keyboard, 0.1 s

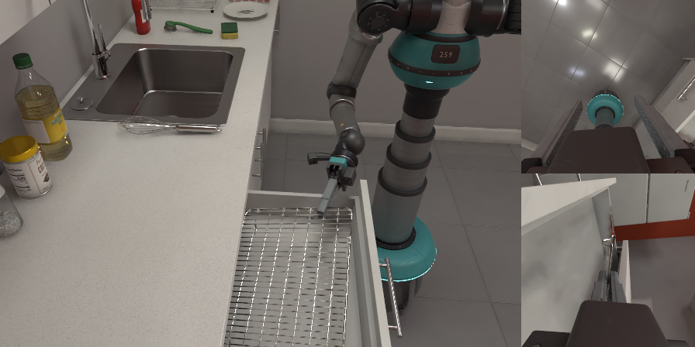R 143 732 745, -41 21 -89, -26 -96 -11, 4. L 666 489 703, -1 100 0, -86 -1 -52, 80. Camera 1631, 0 64 77, 100 0 0

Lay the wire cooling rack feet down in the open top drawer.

R> a6 f4 s1 x4
